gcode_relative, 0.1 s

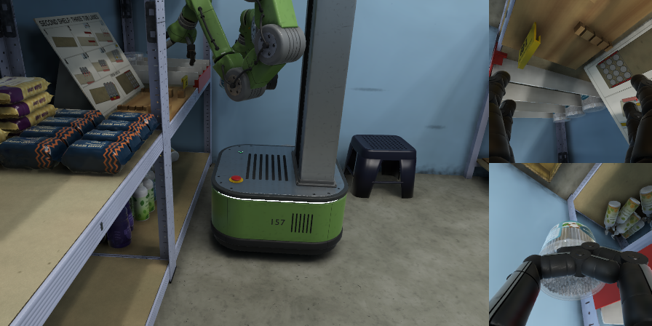R 201 -465 494, 29 -26 -92, 79 61 7, 0, tips 18 26 96, 18 -4 118, -18 49 147, -18 -49 147. L 392 -85 610, 46 -43 -78, 79 59 13, 126, tips 18 74 147, 18 -74 147, -18 -74 147, -18 74 147. Base. Camera 68 1320 817, 4 -92 -39, -100 -5 3

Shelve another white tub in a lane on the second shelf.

T1 G91 G1 X9.4 Y3.0 Z28.5 A-4.2 B-1.6 C6.2 S0.0
